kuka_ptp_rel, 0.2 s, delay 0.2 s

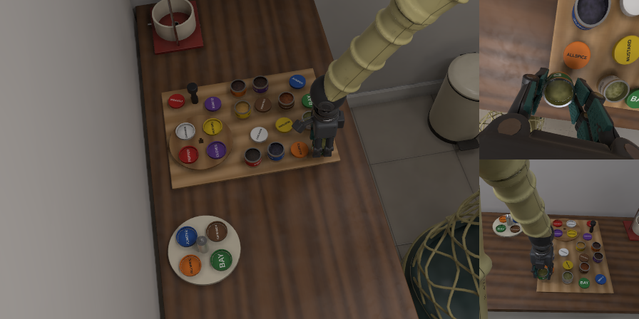R joints 154 6 -24 130 12 -24 -14, 514 -422 78, -1 0 -100, -37 -93 1, 45. Torso joints 598. Base. Camera 974 215 1341, -16 -47 -87, -91 41 -5

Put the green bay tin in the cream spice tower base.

PTP_REL {A1 -2.83, A2 -2.75, A3 1.88, A4 -4.74, A5 2.91, A6 -3.20, A7 5.63}
GRIP(31.8)
